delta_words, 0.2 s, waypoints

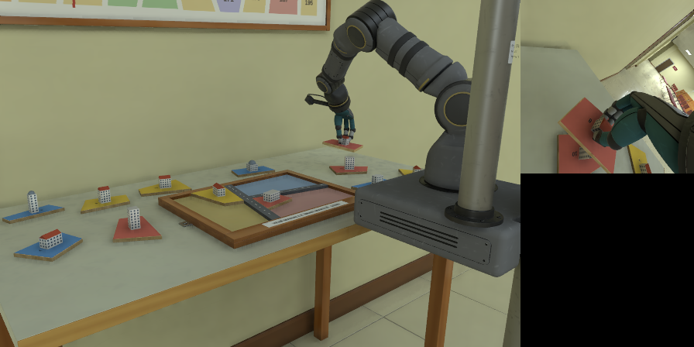R 256 282 1411, 0 100 0, 66 0 75, 17, tips 13 24 104, 17 53 105, 3 53 105. Base. Camera 378, 0 27 96, 100 0 0

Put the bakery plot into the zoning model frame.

R left 15 down 7 near 56 cw 4 close 15t500504499i500498499m500499500
